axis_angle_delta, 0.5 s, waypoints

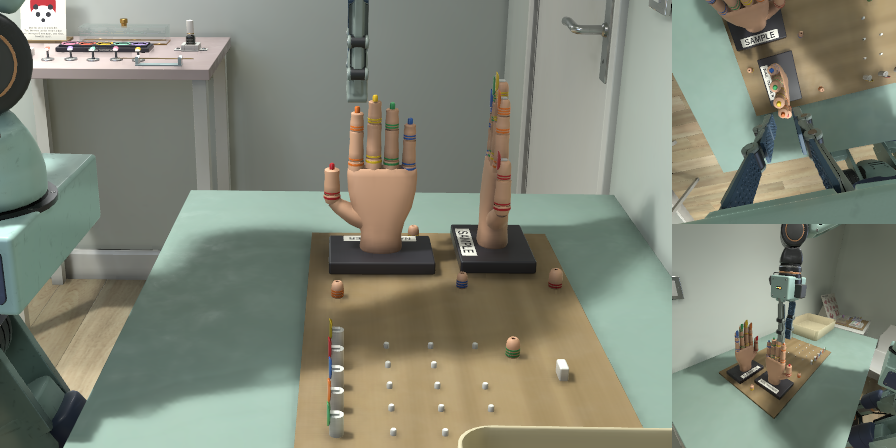R 395 324 257, 0 0 -100, 7 -100 0, 28. Base. Camera 456 -952 546, -6 93 -35, 100 7 0

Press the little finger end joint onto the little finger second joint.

position: 3.8 -5.9 -0.8; rotation: -0.03 -0.01 1.00 13.3
base: 0.0 0.0 0.0
